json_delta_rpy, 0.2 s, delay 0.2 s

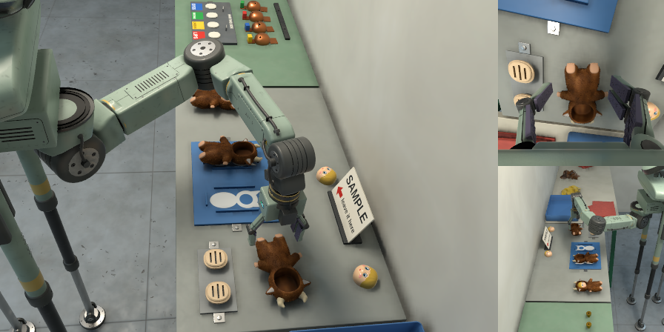R 635 -190 84, 0 0 -100, 100 4 0, 94. Base. Camera 368 -728 899, 23 66 -71, 97 -24 8

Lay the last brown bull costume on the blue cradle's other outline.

{"arm": {"position": {"x": 0.5, "y": 0.2, "z": -22.6}, "rotation": {"roll": 0.0, "pitch": 0.0, "yaw": 0.2}}}
